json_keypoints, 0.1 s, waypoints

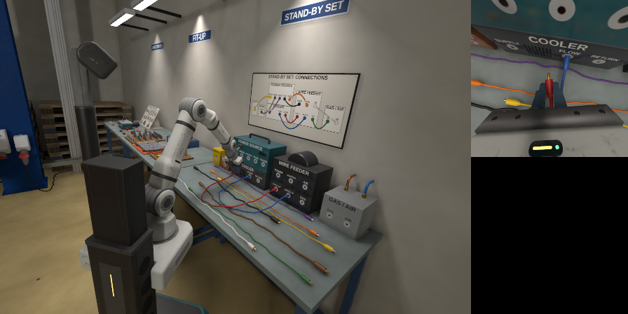R 637 -209 96, 44 -19 -88, -38 -93 1, 14. Base. Camera -637 -457 616, 93 19 -31, 23 -97 7
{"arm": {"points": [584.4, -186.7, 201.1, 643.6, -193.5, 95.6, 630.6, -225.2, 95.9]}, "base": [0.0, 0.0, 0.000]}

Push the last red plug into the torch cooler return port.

{"arm": {"points": [554.8, -261.2, 172.6, 609.6, -282.4, 67.5, 599.7, -299.9, 67.8]}}
